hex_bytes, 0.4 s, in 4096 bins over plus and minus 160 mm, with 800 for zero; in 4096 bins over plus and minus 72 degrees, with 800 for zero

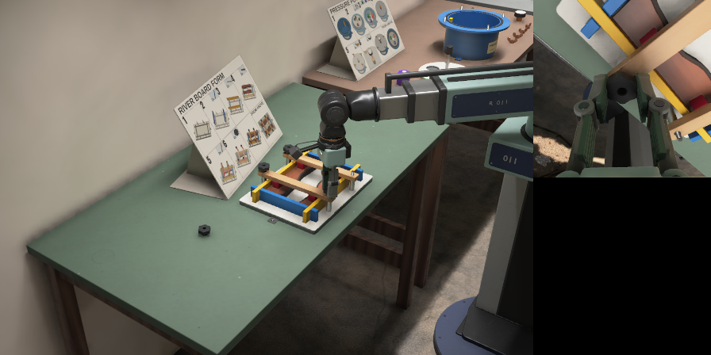R 148 910 1379, 0 100 0, -26 0 97, 28. Base. Camera 994, -1 54 84, 100 1 0

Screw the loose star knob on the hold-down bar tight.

8008008008008008008D8800800800
